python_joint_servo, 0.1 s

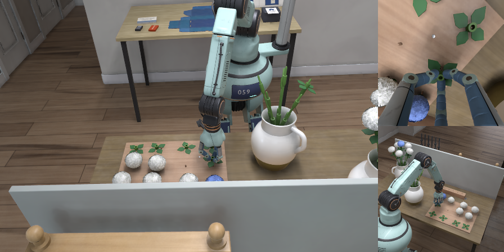R joints 27 47 101 8 26 -118, 429 -236 49, 0 0 -100, 10 100 0, 9, tips 0 -13 146, 10 7 146, -11 7 146. Torso joints 285. Base. Camera 1308 -394 930, -78 6 -63, 13 99 -6
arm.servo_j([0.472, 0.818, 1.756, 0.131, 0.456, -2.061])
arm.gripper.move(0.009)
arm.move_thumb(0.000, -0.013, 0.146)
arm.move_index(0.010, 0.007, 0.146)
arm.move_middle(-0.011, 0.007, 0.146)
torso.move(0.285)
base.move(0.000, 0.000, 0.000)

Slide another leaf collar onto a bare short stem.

arm.servo_j([0.473, 0.800, 1.761, 0.128, 0.470, -2.058])
arm.gripper.move(0.000)
arm.move_thumb(0.000, 0.002, 0.138)
arm.move_index(-0.008, -0.005, 0.133)
arm.move_middle(0.007, -0.005, 0.134)
